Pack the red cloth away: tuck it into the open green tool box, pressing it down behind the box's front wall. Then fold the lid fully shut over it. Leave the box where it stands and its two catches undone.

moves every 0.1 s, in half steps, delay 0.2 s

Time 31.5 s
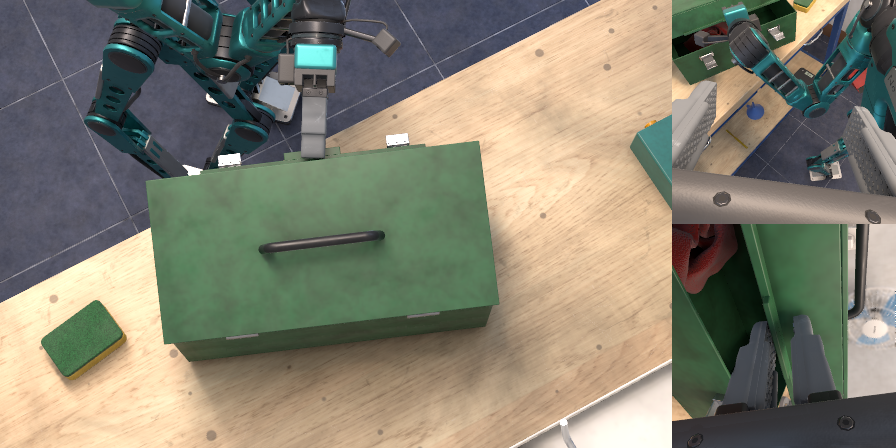C572 R478820377494534406504406466017e444862437 L488754487468554422413516547094e515787567

R498540507489500498500
R500532504491500499500
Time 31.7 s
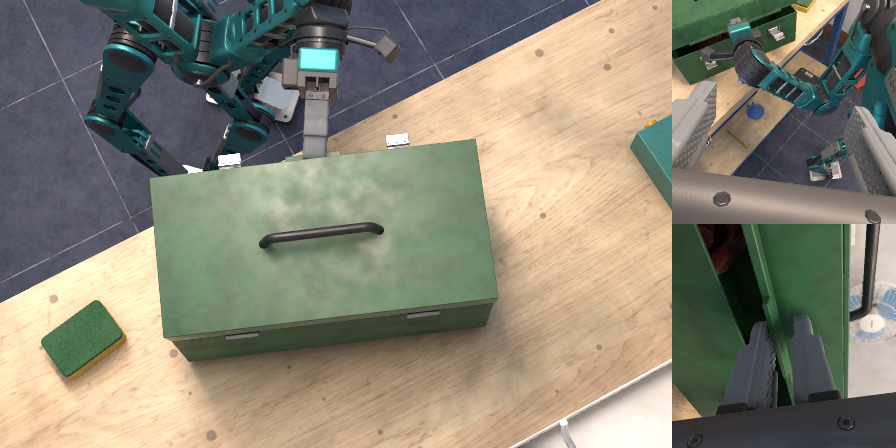C572 R478827378493527404503404472017e435866438 L488754487468554422413516547094e515787567

R501526504494500500500
R501520502496500500500
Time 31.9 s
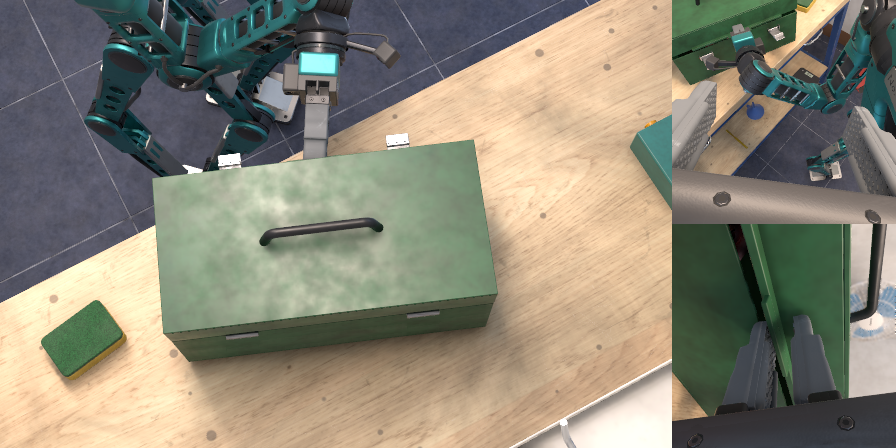C572 R478832379493523403502403477017e427868437 L488754487468554422413516547094e515787567

R499514503
hold
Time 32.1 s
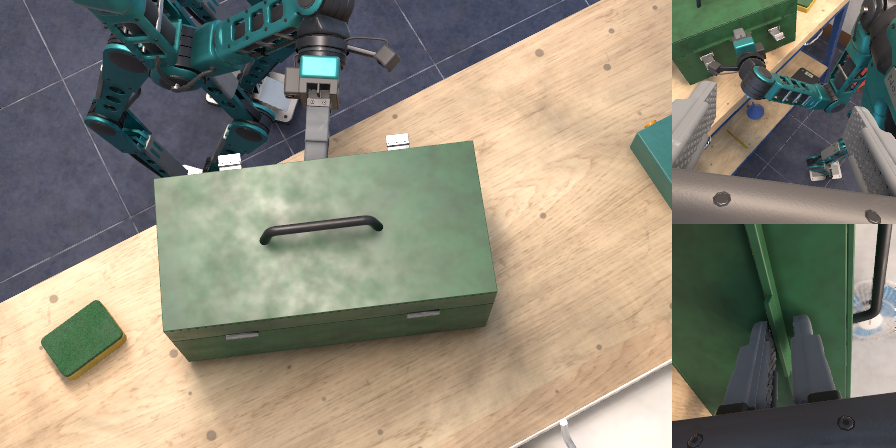C572 R478834379493521402502402479016e424868437 L488754487468554422413516547094e515787567

R500502500
hold
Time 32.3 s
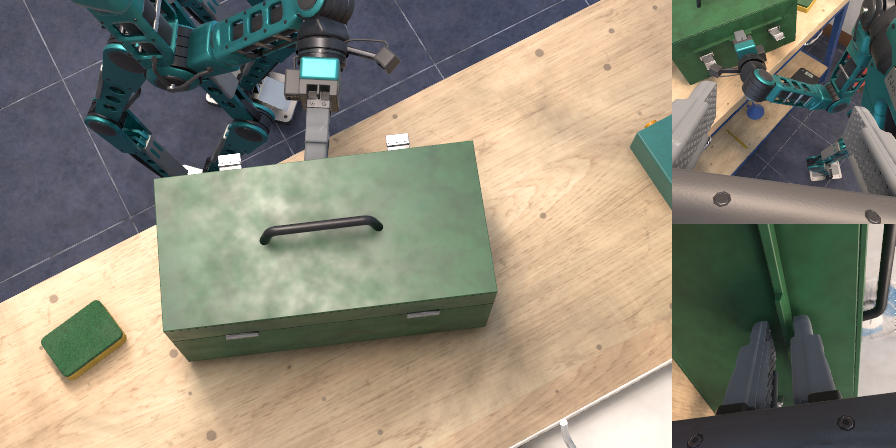C572 R478835380493521402502402479016e424869437 L488754487468554422413516547094e515787567

hold
R501498508500500500503e502500493
R501494521500500500512e505500492
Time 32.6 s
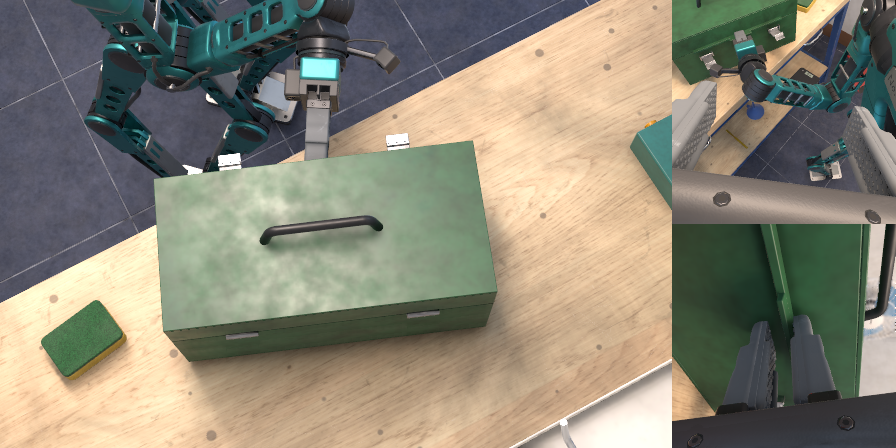C572 R478835380493521402502402479016e424869437 L488754487468554422413516547094e515787567

R501482538502500499500e516496498
R501470549508500499521e536492510
